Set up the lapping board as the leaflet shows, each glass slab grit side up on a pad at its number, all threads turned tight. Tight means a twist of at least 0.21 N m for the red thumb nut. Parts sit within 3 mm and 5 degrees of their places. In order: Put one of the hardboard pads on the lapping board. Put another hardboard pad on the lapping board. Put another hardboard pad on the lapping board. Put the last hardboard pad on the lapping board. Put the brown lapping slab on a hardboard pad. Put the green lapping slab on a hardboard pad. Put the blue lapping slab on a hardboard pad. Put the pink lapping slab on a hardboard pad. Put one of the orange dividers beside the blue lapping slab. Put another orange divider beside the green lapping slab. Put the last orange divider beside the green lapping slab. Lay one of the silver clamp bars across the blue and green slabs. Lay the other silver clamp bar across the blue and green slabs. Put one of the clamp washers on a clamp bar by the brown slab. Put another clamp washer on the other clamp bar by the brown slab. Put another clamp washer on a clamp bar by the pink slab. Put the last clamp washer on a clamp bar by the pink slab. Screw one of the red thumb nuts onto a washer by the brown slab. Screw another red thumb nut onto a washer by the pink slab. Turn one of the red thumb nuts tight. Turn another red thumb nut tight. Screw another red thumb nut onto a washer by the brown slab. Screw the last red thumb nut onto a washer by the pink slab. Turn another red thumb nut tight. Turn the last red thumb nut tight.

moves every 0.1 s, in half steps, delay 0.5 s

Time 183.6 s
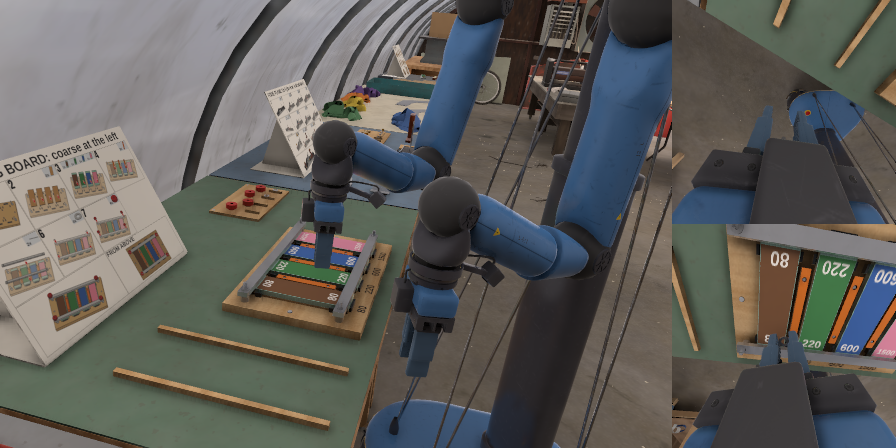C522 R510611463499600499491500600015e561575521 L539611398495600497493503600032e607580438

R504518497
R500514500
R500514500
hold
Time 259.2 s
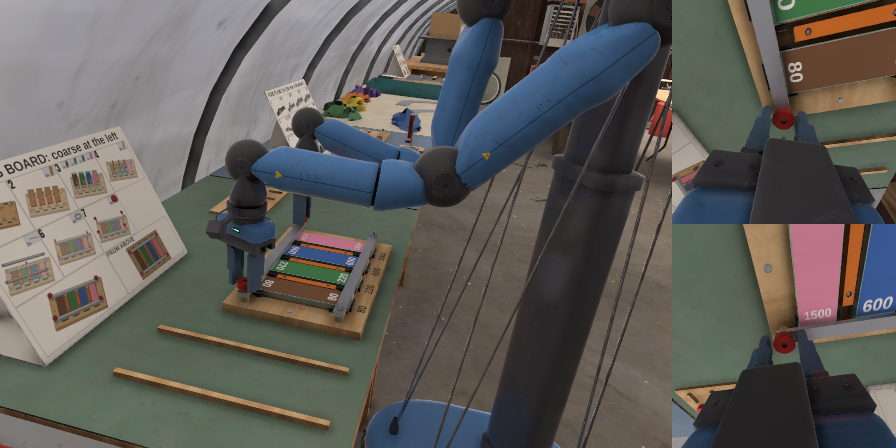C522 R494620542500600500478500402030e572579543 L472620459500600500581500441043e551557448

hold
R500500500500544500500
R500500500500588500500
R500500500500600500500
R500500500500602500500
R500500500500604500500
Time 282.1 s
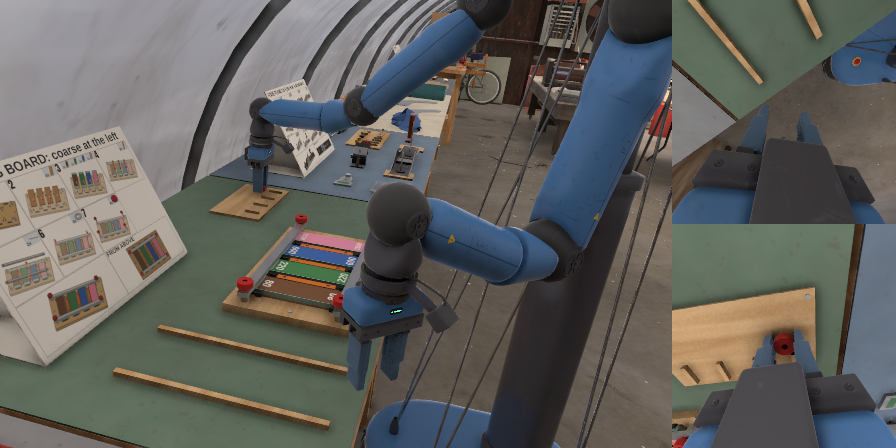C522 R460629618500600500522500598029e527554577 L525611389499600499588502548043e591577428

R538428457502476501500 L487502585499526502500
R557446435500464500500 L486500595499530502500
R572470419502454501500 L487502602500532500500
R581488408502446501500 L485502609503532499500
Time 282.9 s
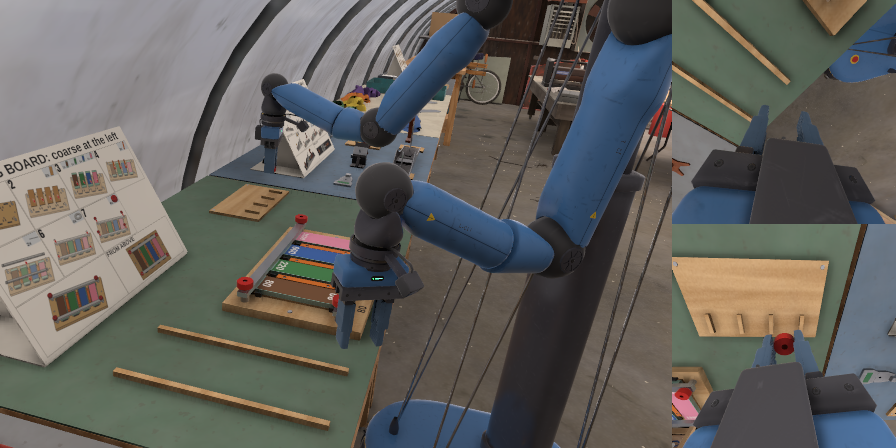C522 R472609605497600502496498600029e541568566 L521612416496600498597504522043e596578436

R587502402503442502500 L490508559502518497500
R587502402502442501500 L496516528500510496500
R585502401501444498500 L501514507502504497500
R588500400502444497500 L502506501
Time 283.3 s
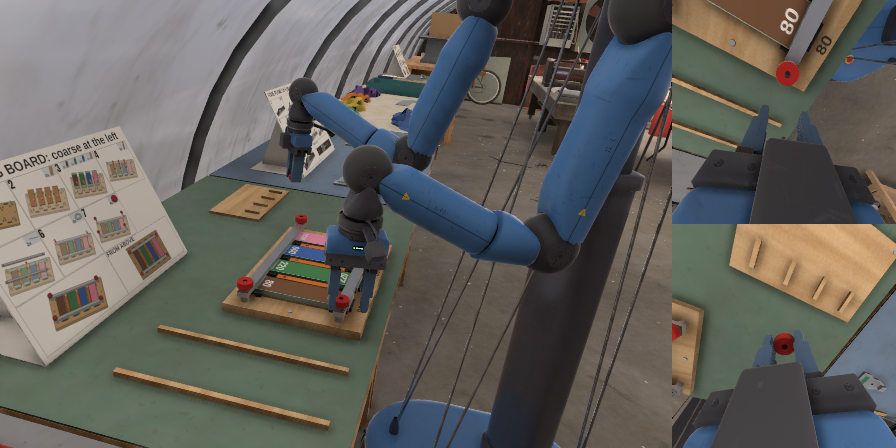C522 R490609584494600503455495589029e563578552 L517612440497600499600503498043e595578440

R589500401500442496500
R588502403498442495500
R584502407498446495500
R578502413499450493500
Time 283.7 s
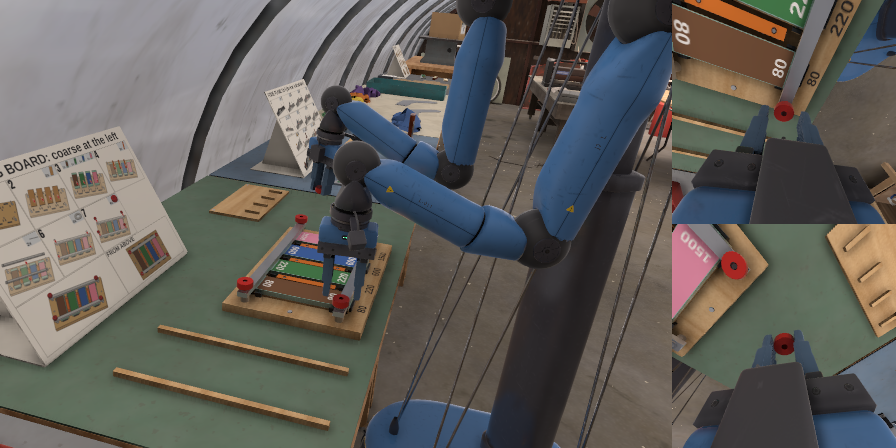C522 R509609562492600503422492563029e586580542 L516615448500600500599500489043e593578442

R562510434499460493500
R539518458498476495500
R520522477498488495500
R507522492
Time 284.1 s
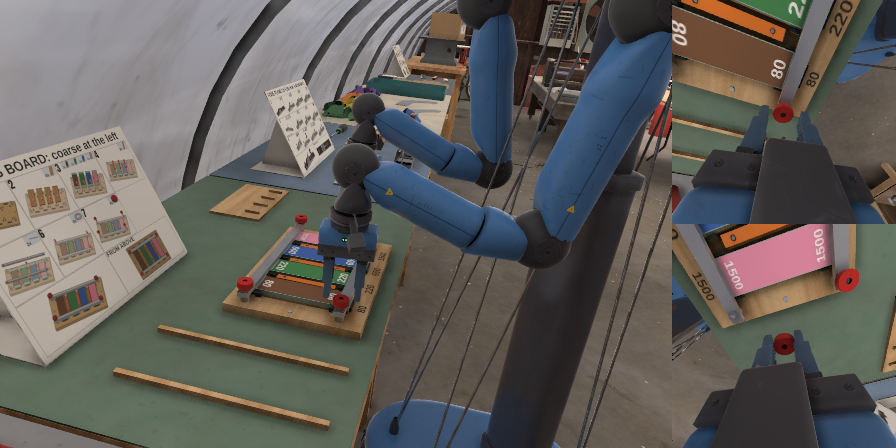C522 R528609541494600501403494525029e607576545 L516615448500600500599500489043e593578442

R501518498499498497500
R502514501
R500510500501500498500
hold
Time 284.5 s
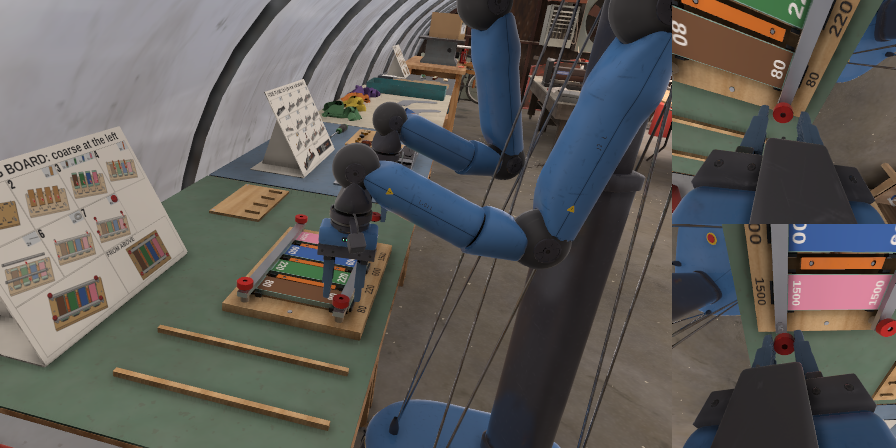C522 R537612531498600500400498505029e612574553 L516615448500600500599500489043e593578442

hold
hold
hold
L500500500
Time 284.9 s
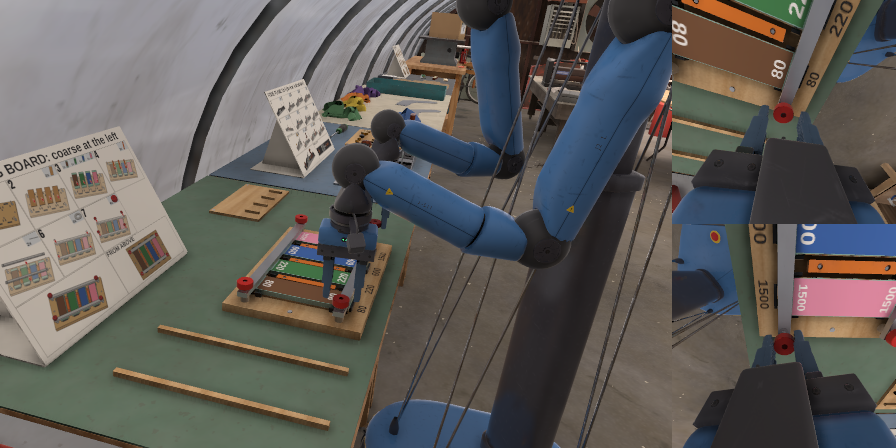C522 R537615531500600500400500504029e612574553 L516615448500600500599500489043e593578442

R503502499 L500504500
R501506498 L499508502
R500508500 L500510500
R500508500 L500510500
R500508500 L500510500
R500508500 L500508500
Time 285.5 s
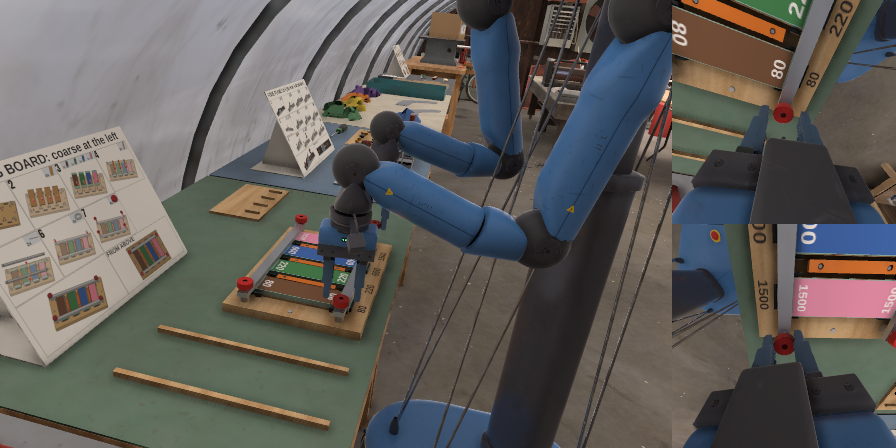C522 R538616531500600500400500504029e612574553 L516615448500600500599500489043e593578442

R500508500 L500506500
L500504500
L500502500
R500500500
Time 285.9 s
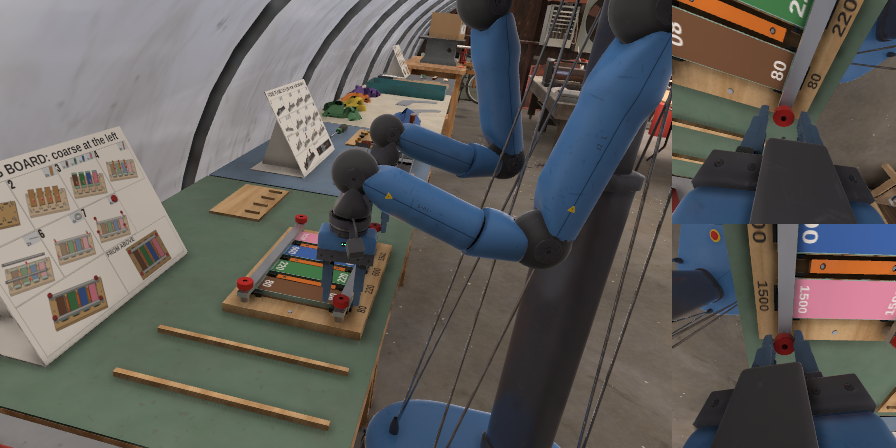C522 R537618531500600500400500504029e613574553 L516618448500600500599500489043e593578442

L500500500
hold
R500500500500514500500 L500500500500486500500
R500500500500556500500 L500500500500446500500
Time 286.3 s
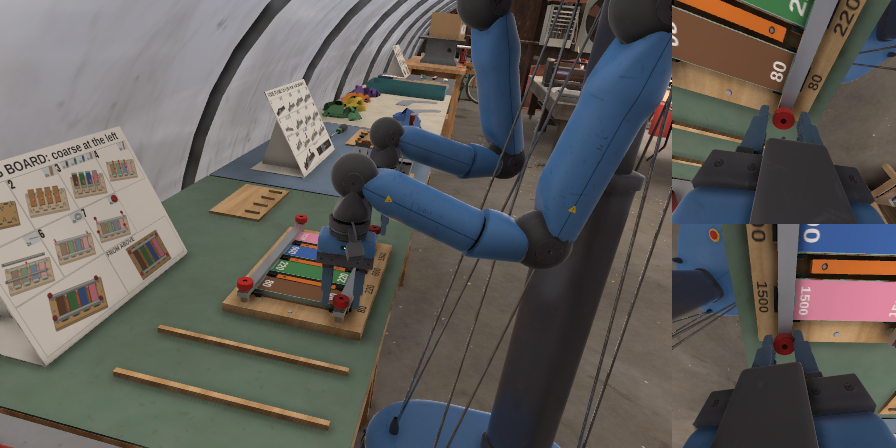C522 R538619531500600500400500504029e613573553 L516619448500600500599500489043e594578442

R500500500500592500500 L500500500500408500500
R500500500500606500500 L500498500500394500500
R502500501500608500500 L500498500500392500500
R503500499500608500500 L500500500500392500500
R503500499500608500500 L500500500500392500500
R503500499500608500500 L502498501500394500500
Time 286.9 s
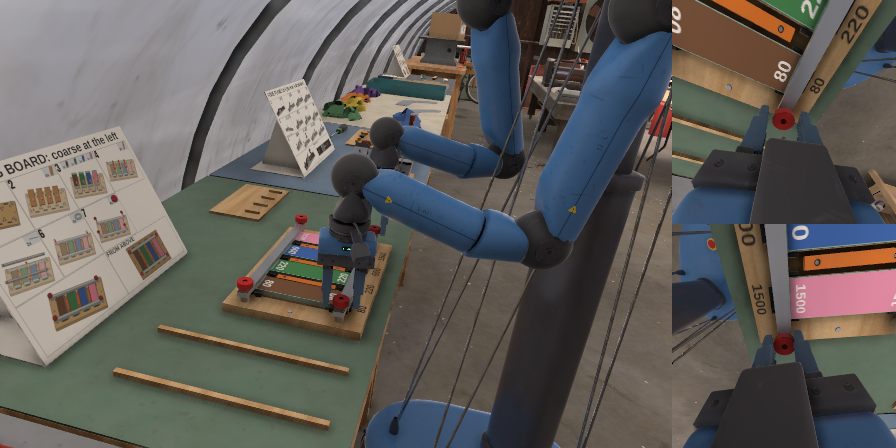C522 R537619531500600500405500532029e613574553 L516619448500600500599500516043e594578442

R503500499500610500500 L503498499500394500500
R504500497500610500500 L501500498500392500500
R504500497500608500500 L501500498500392500500
R502500497500608500500 L500500500500392500500
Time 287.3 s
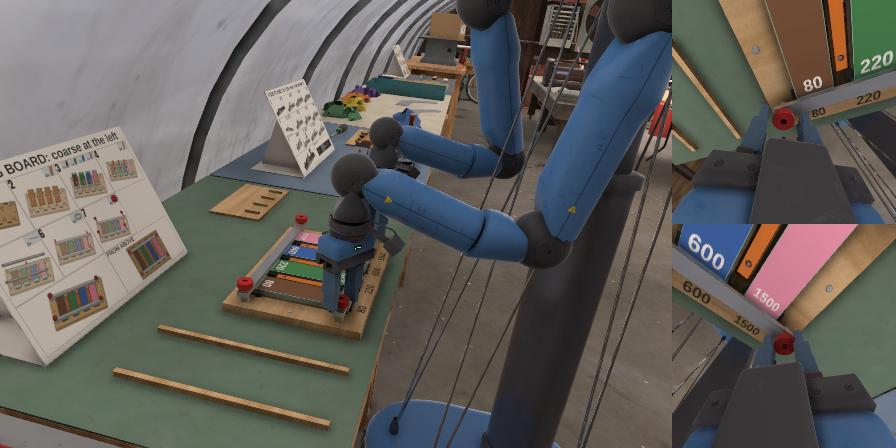C522 R537619531500600500459500591029e613573553 L516619448500600500555500583043e594578442

R503500495500610500500 L501500498500392500500
R503500495498610499500 L501500498502392501500
R503500495498608499500 L501500498502392501500
R501500494498608499500 L501500498500394500500
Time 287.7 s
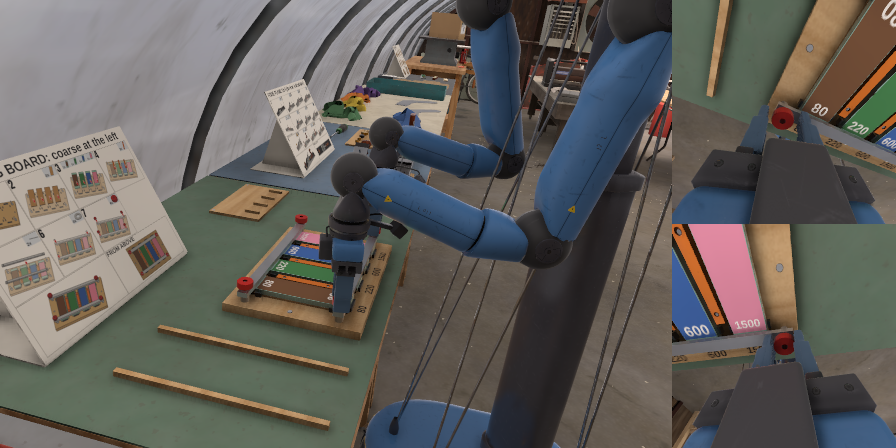C522 R537619531500600500540500592029e613573553 L516619448500600500477500597043e594578442

R501500494498608499500 L501498498500392500500
R499500493499608502500 L499498497500392500500
R499500493499608502500 L499500497500392500500
R498498495497608501500 L500502500500394500500
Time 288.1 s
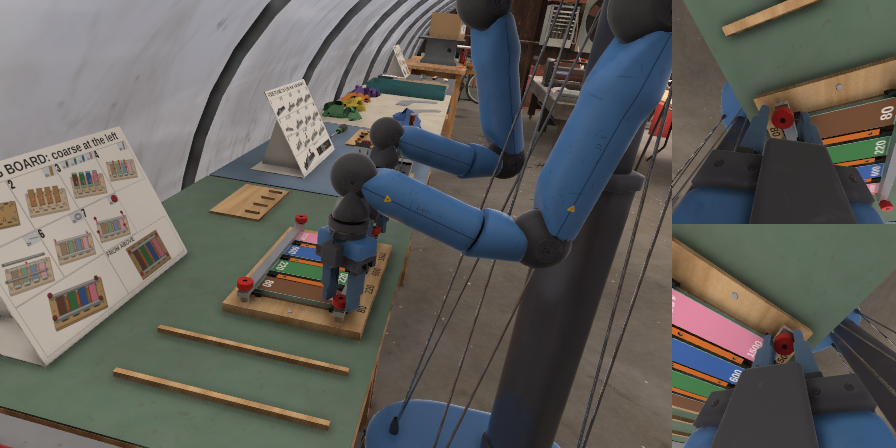C522 R537619532500600500594500533029e613573553 L516619448500600500413500550043e594578442

R498498495497596501500 L500502500500394500500
R498498495499554502500 L501500498500392500500
R497498494499516502500 L499498497500406500500
L500500500500448500500
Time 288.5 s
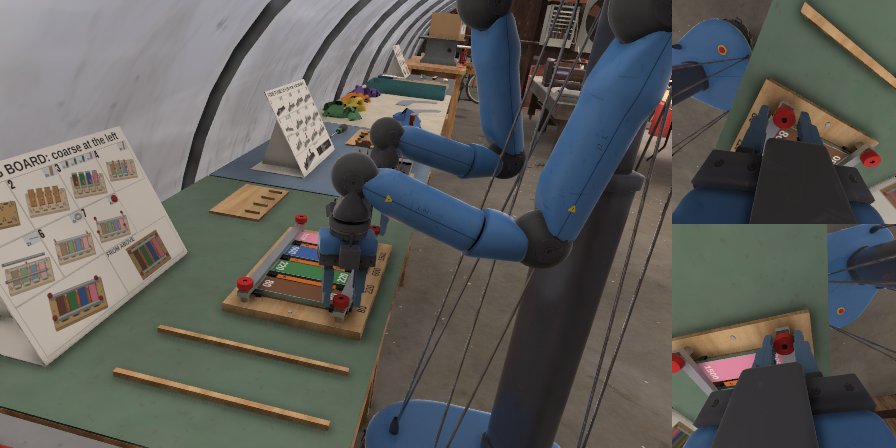C522 R538619532500600501588500453029e613573553 L516619448500600500404500471043e593578442

L500500500500484500500
hold
R496498495499498502510 L499500497500500500492
R496498495499498502509
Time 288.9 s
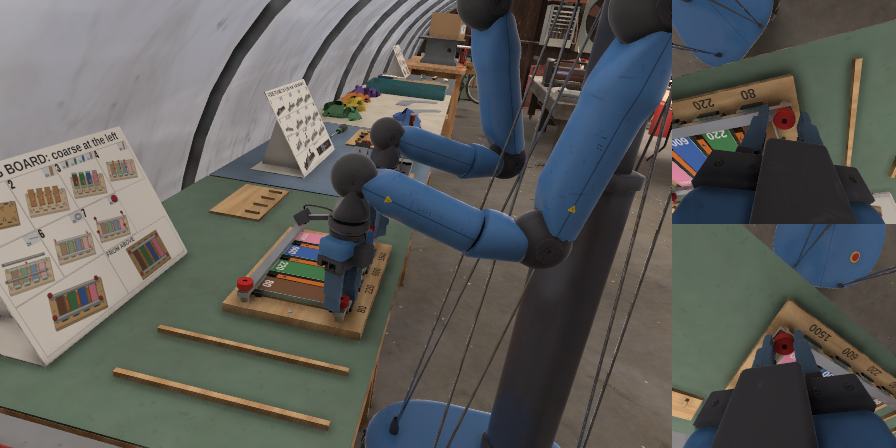C522 R538619531500600500551500414029e613573553 L516619448500600500455500411043e593578442

hold
hold
L500502500500500500492
R501500498
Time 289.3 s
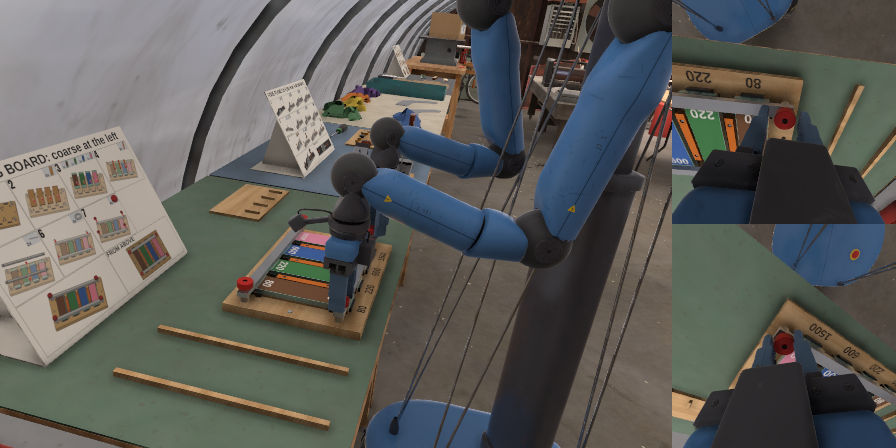C522 R538619531500600500550500414029e613573553 L516619448500600500469500405043e593578442

L500500500500500500492
hold
L500500500500500500492
hold
hold
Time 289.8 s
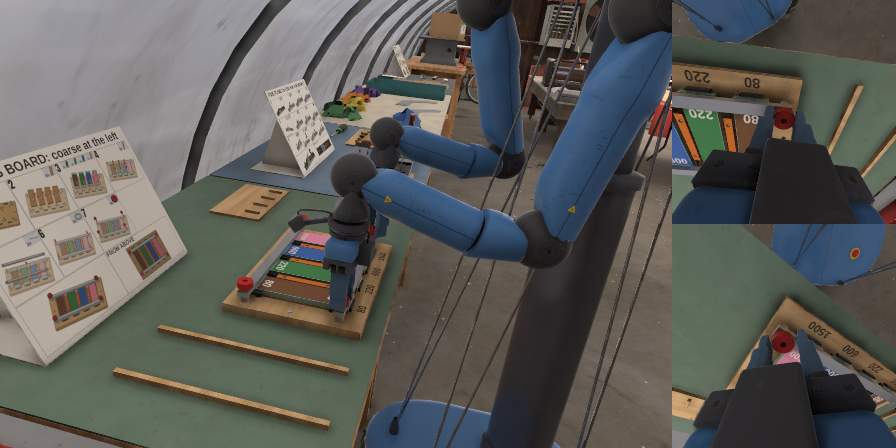C522 R537619531500600500551500414038e613573553 L516619448500600500469500405029e593578442

R500500500500454500500 L500500500500546500500
R500500500500408500500 L500500500500592500500
R500500500501392498500 L500500500500608500500
R500500500501392498500 L500500500500610500500
R500500500500392500500 L500500500500610500500
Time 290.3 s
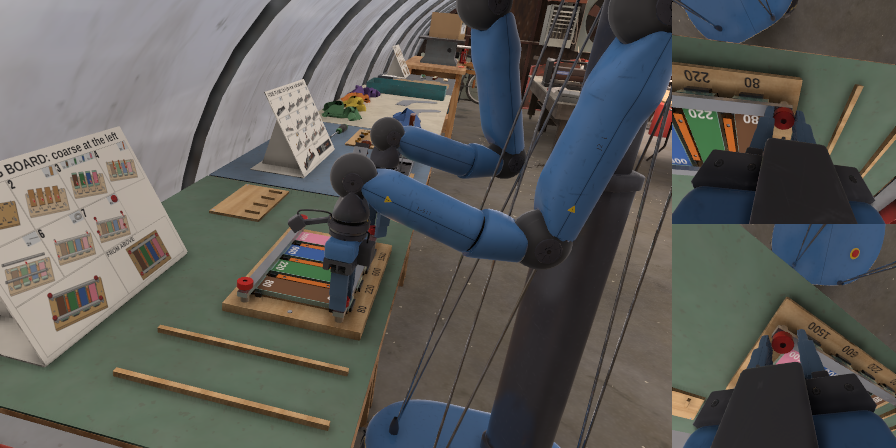C522 R538619531500600500551500414038e613573553 L516619448500600500469500405028e593578442

R500498500500390500500 L500500500500608500500
R500498500500390500500 L500500500500608500500
R499500502500392500500 L500500500500610500500
R500500500500392500500 L500500500500610500500
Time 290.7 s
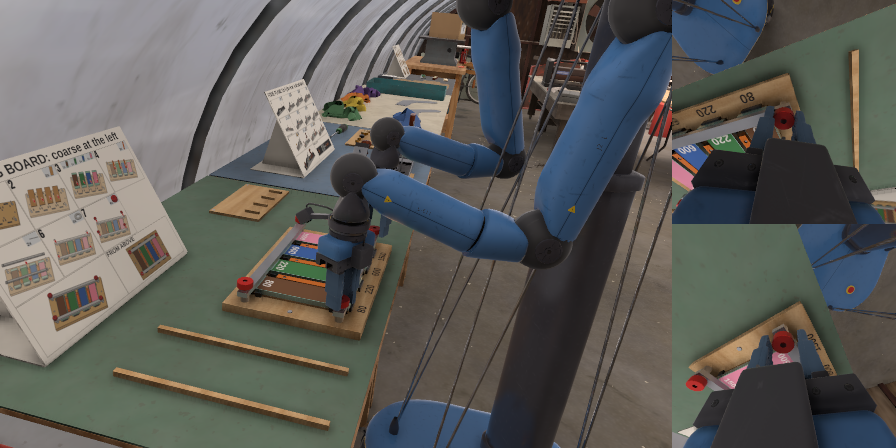C522 R538619531500600500593500462038e613573553 L516619448500600500417500444028e593578442

R500500500500392500500 L500500500500608500500
R500500500500390500500 L500500500500610500500
R500500500500390500500 L500500500500610500500
R500500500501390498500 L500500500500608500500
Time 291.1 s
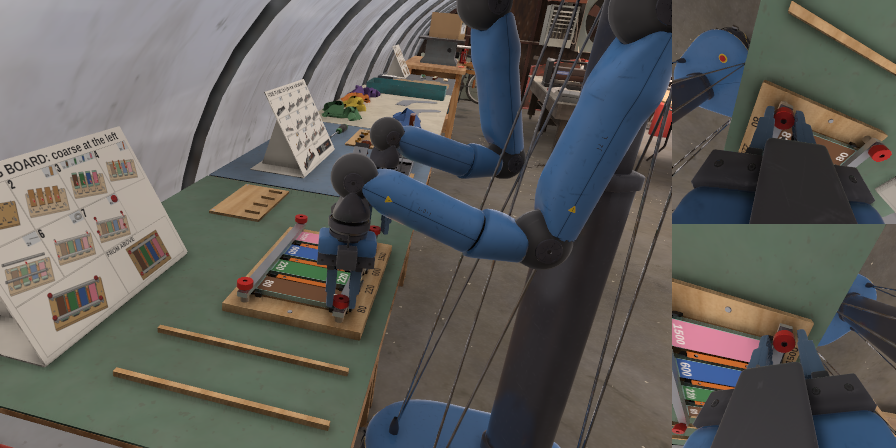C522 R538619531500600500590500543038e613573553 L516619448500600500403500523028e594578442

R500500500501392498500 L500500500500608500500
R500498500500392500500 L499500502500610500500
R500498500500392500500 L499500502500610500500
R500500500500390500500 L499498502500610500500
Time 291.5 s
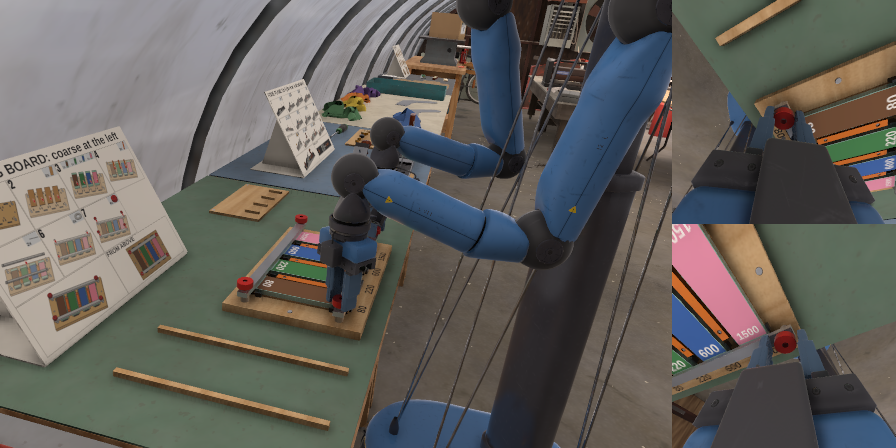C522 R538619531500600500530500596038e613573553 L516619448500600500451500587028e594578442

R500500500500390500500 L499498502500610500500
R500500500500392500500 L499498502500610500500
R499500502500392500500 L499498502500608500500
R499500502500390500500 L499498502500608500500
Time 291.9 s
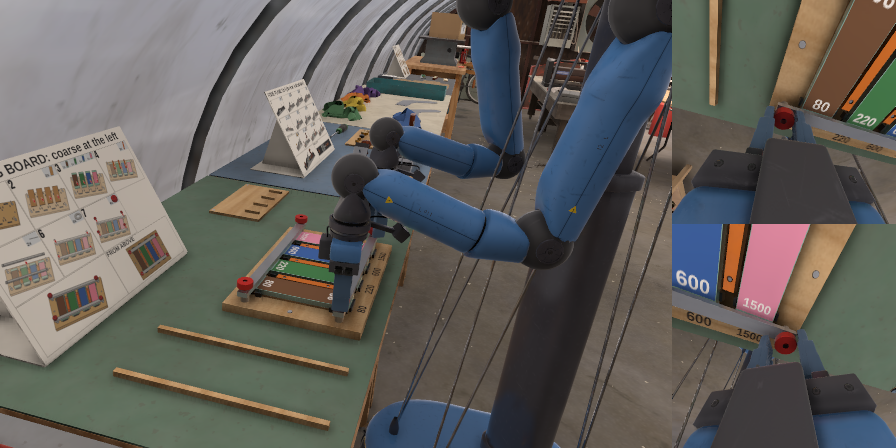C522 R538619531500600500450500587038e613573553 L516619448500600500531500595028e594578442

R500500500500390500500 L499498502500610500500
R502500501500390500500 L499498502500610500500
R502500501500392500500 L499498502500608500500
R500500500500392500500 L499498502500610500500
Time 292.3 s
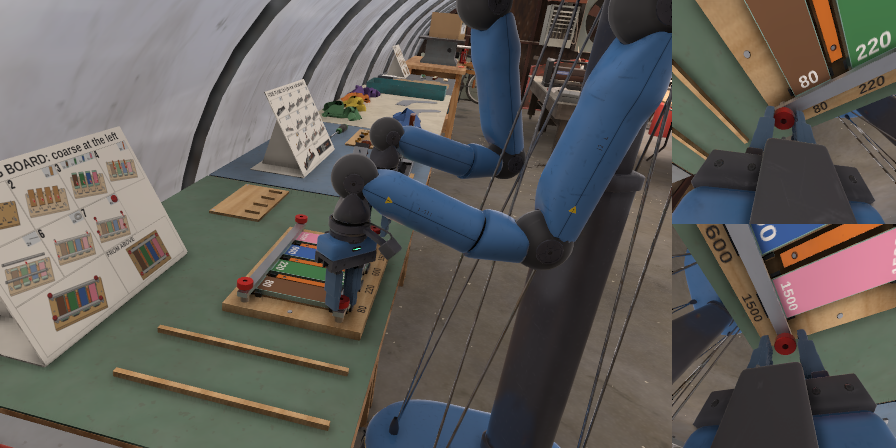C522 R537619531500600500402500522038e613573553 L516619448500600500591500541028e594578441

R500500500500392500500 L499498502500610500500
R499500502500390500500 L499498502500610500500
R499498502500398500500 L502498501500602500500
R500498500500438500500 L502498501500562500500
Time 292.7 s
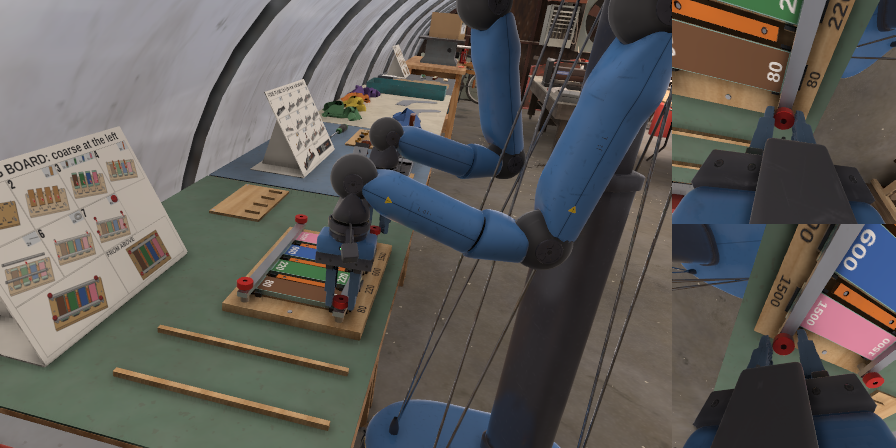C522 R538619531500600500418500442038e613573553 L516619448500600500592500461028e594578442

R500500500500478500500 L500498500500522500500
R502500501
R502500501500500500492 L500498500500500500510
hold
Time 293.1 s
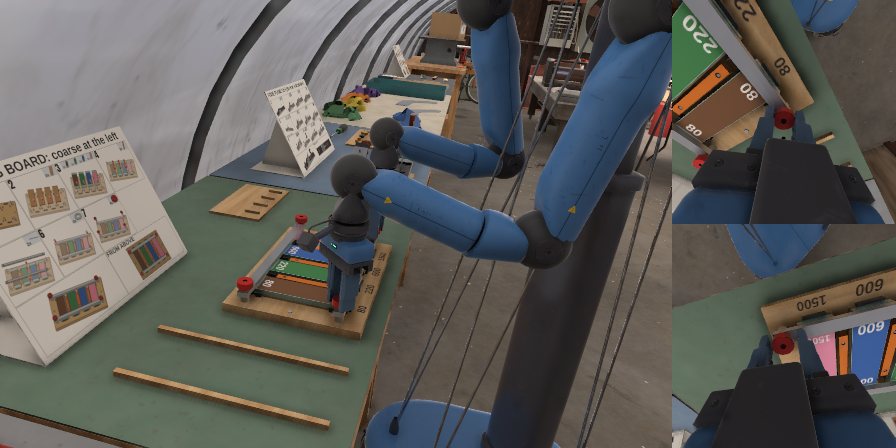C522 R537619531500600500487500401038e613574553 L516619448500600500534500406028e594578442

hold
hold
hold
R500500500499500502492 L502500501
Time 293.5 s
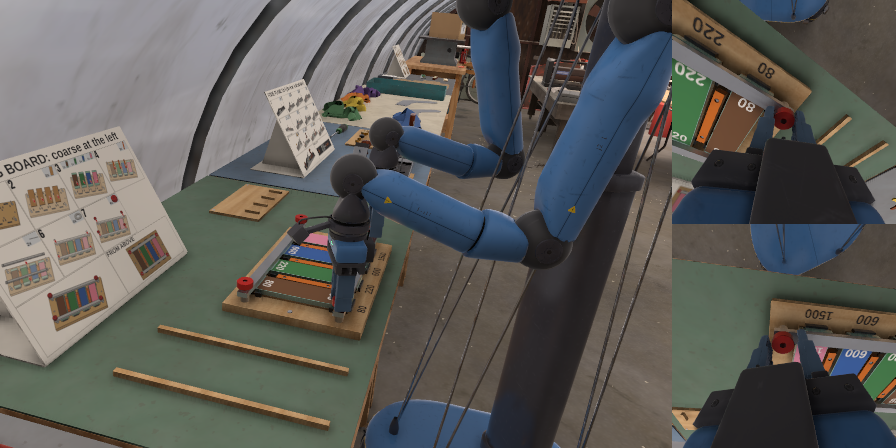C522 R538619531500600500505500400038e613573553 L516619448500600500516500401028e593578442

hold
R499500497
hold
R499500497498500499492
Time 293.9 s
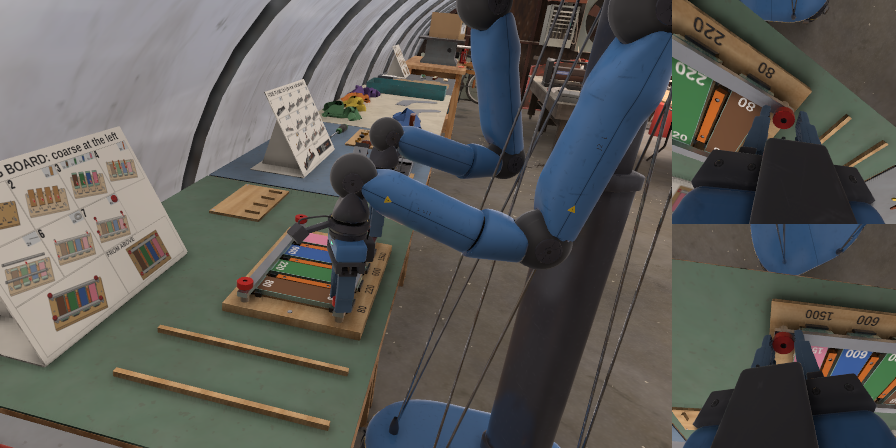C522 R538619531500600501505501400030e613573553 L516619448500600500516500401038e593578442

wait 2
R499500497500546500500 L498500499500454500500
R499500497500594500500 L498500499500408500500
R499500497500610500500 L500500500500392500500
R499500497500610500500 L501500498500390500500
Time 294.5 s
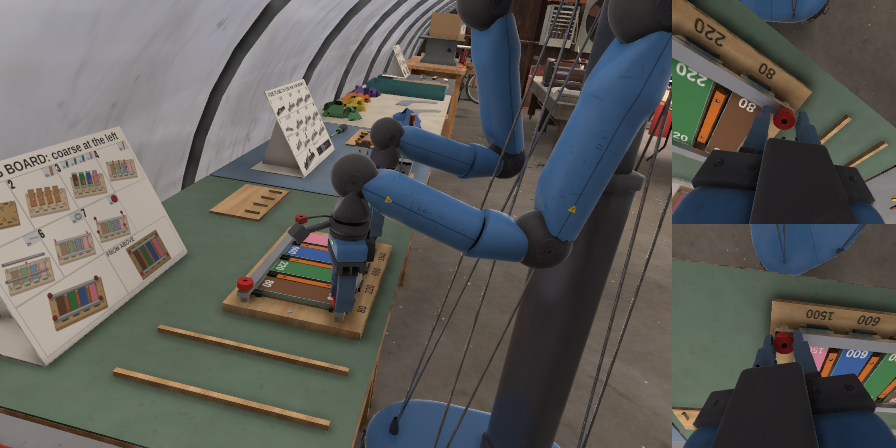C522 R538619531500600500505500400027e613573553 L516619448500600500516500401038e594578442

R499500497500610500500 L501500498500390500500
R499500497500610500500 L500500500500392500500
R499500497499610502500 L500500500500392500500
R499498497499610502500 L500498500500392500500
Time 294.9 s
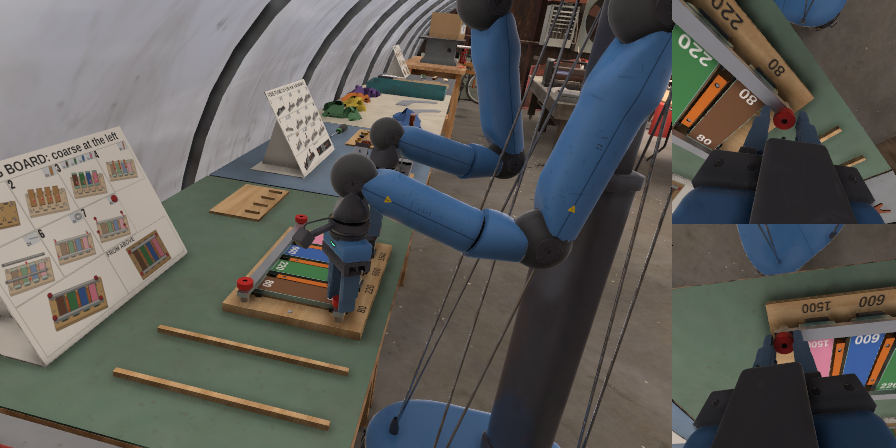C522 R538619531500600500462500408027e613573553 L516619448500600500556500417038e593578442

R499498497500610500500 L500498500500390500500
R499498497500610500500 L500500500500390500500
R499498497499610502500 L499500497500392500500
R499498497500612500500 L499500497500392500500
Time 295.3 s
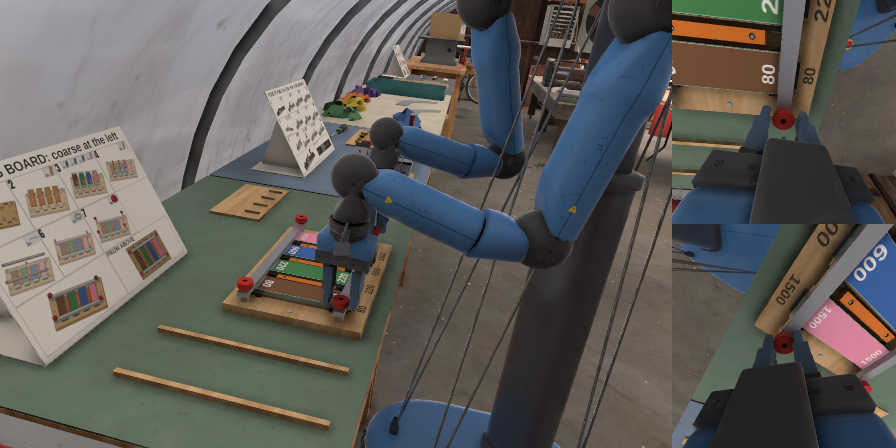C522 R538619531500600500406500465027e613573553 L516619448500600500599500486038e594578442

R499498497500612500500 L500500500500392500500
R499498497499610502500 L500500500500392500500
R499498497500610500500 L501500498500390500500
R499498497500610500500 L501500498500390500500
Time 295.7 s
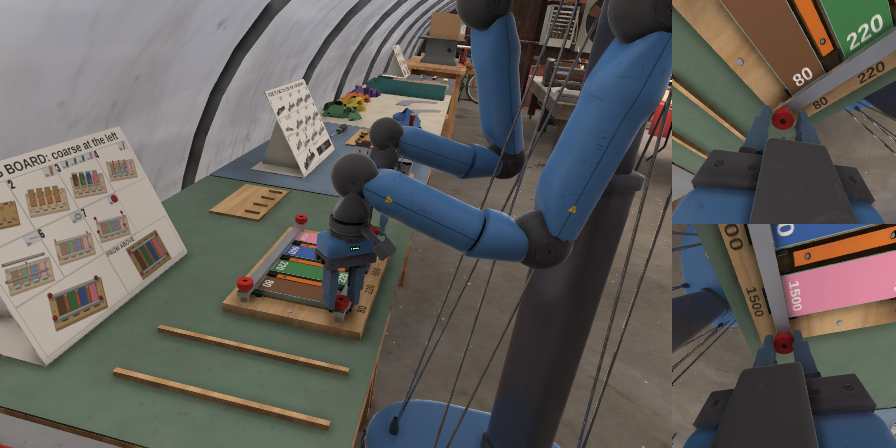C522 R538619531500600500411500546027e613573553 L516619448500600500577500564038e594578442

R499498497500610500500 L500500500500390500500
R499498497500610500500 L500500500502392501500
R499498497500610500500 L500500500502392501500
R499498497500612500500 L501500498500390500500
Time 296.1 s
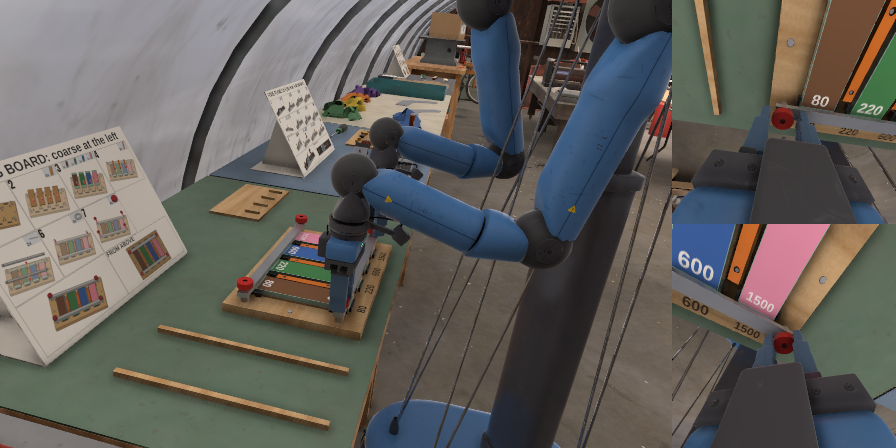C522 R538619531500600500474500597027e613573553 L516619448500600500506500600038e594578442

R499498497500612500500 L501498498500390500500
R499498497500610500500 L500500500500392500500
R499498497500610500500 L500500500500392500500
R499498497500610500500 L500500500500392500500
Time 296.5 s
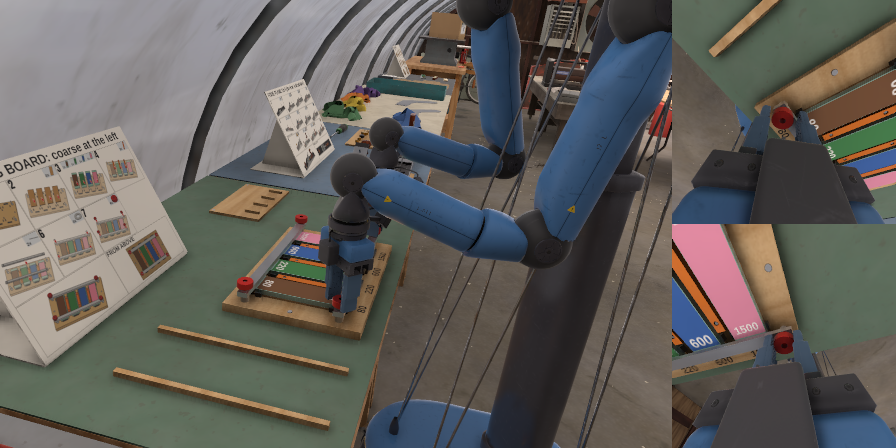C522 R538619531500600500553500585027e613573553 L516619448500600500430500572038e594578442

R499498497500610500500 L501500498500392500500
R499498497500610500500 L501500498500390500500
R499498497500610500500 L500500500500390500500
R499498497500602500511 L500500500499400502492
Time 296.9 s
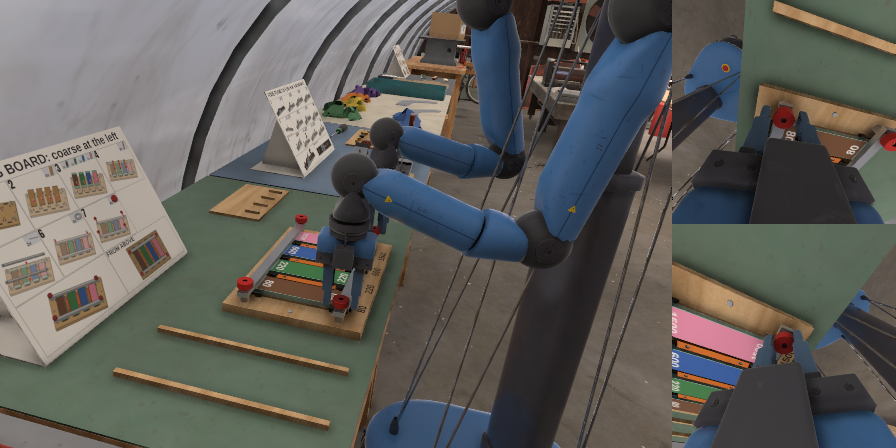C522 R538619531500600500598500517027e613573553 L516619448500600500400500497038e593578442

R499498497500564500500 L498500499499438502500
R499498497500524500500 L500502500500478500500
hold
hold
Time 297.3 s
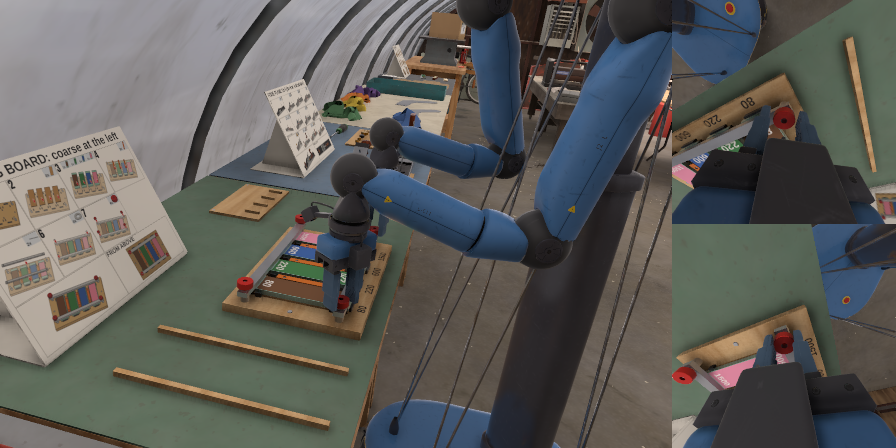C522 R538619531500600500579500439027e613573553 L516619448500600500435500424038e593578442

L500500500500500500492
hold
hold
hold
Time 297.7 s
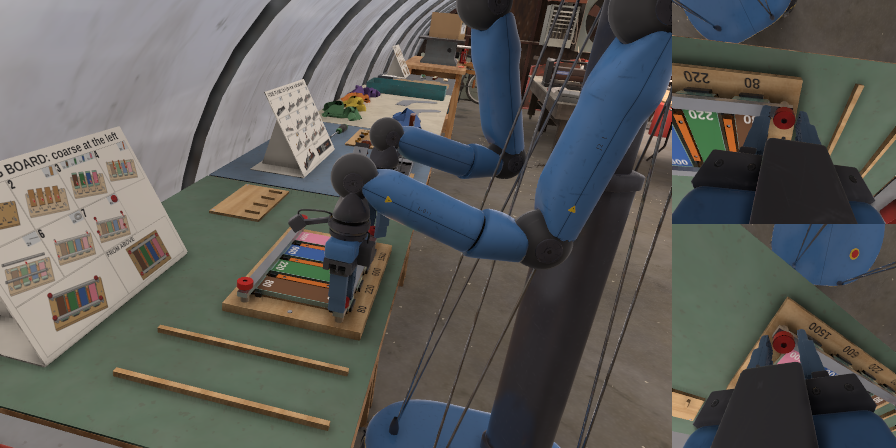C522 R537619531500600500550500413038e613573553 L516619448500600500468500405030e594578442

R500498500500454500500 L500500500500546500492
R500498500500408500500 L500500500500592500500
R500500500500392500500 L500500500500608500500
R500500500500392500500 L500500500500610500500
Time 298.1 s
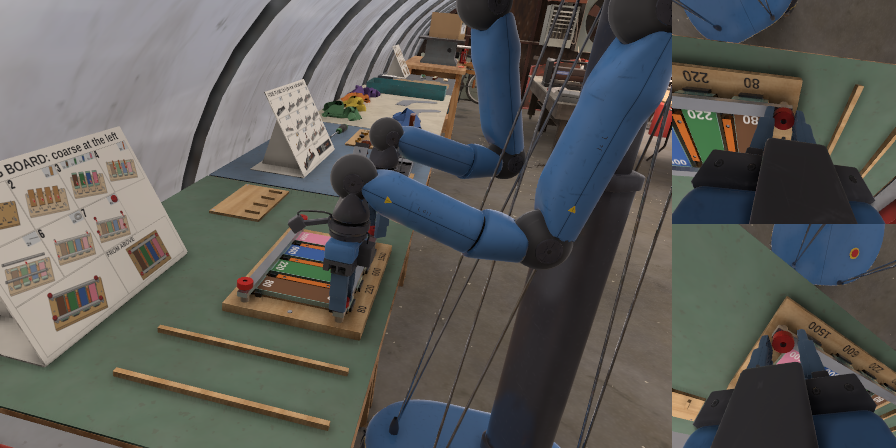C522 R537619531500600500550500413038e613573553 L516619448500600500468500405028e594578442

R500500500500392500500 L500498500500608500500
R500500500500390500500 L500498500500608500500
R500500500500390500500 L500498500500610500500
R502500501500392500500 L500498500500610500500
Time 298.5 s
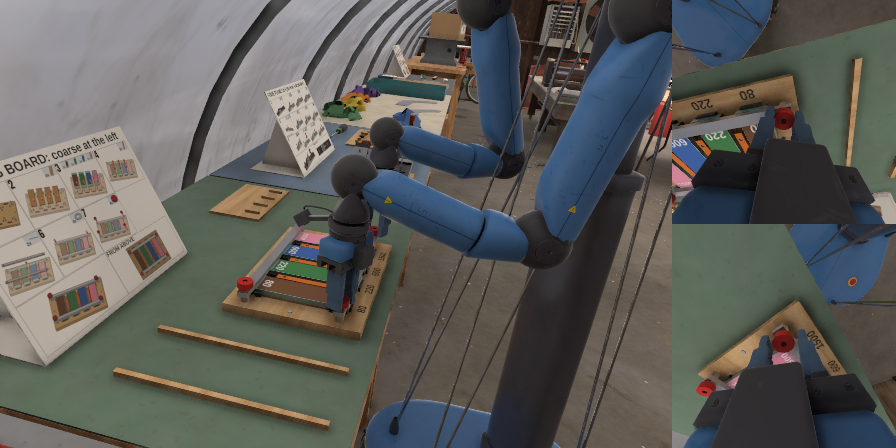C522 R537619531500600500588500452038e613573553 L516619448500600500423500436027e594578442

R502500501500392500500 L500498500500610500500
R500498500500392500500 L500498500500608500500
R500498500500390500500 L500498500500608500500
R500500500500390500500 L500498500500610500500
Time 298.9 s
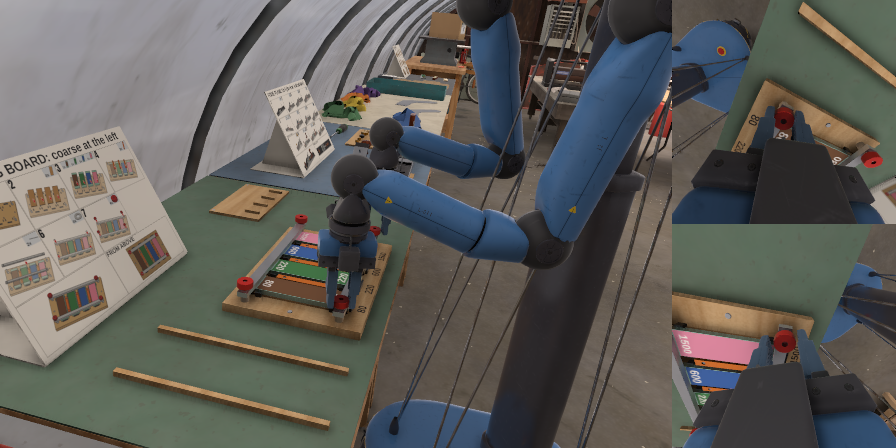C522 R537619531500600500595500533038e613573553 L516619448500600500401500513027e594578442

R500500500500392500500 L500498500498610499500
R500500500500392500500 L500498500498610499500
R500500500500392500500 L499498502500608500500
R500500500500390500500 L499498502500608500500
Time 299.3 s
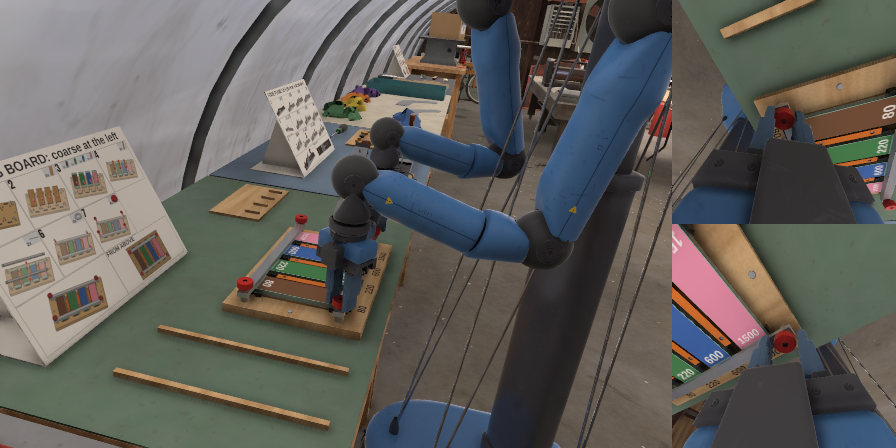C522 R537619531500600500540500592038e613573553 L516619448500600500442500582027e594578441

R500500500500390500500 L499498502500610500500
R500500500500390500500 L499498502500610500500
R500498500500392500500 L499498502500608500500
R502498501500392500500 L499498502500610500500
